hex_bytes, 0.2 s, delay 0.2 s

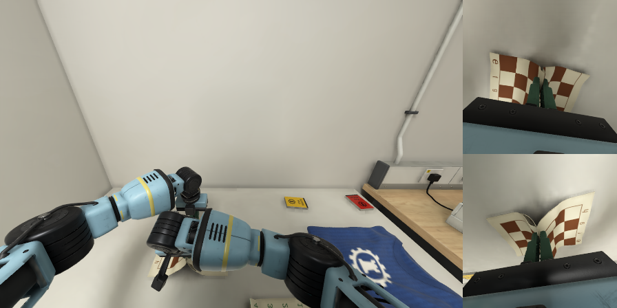R -143 505 315, 0 94 34, -100 0 -1, 4. L -149 509 462, -1 99 10, 100 1 0, 4. Base. Head 0 25. Camera 1441, 0 42 91, 100 0 0

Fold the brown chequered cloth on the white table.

8047FF811800800800FFF800801810800800800F73800800800800800
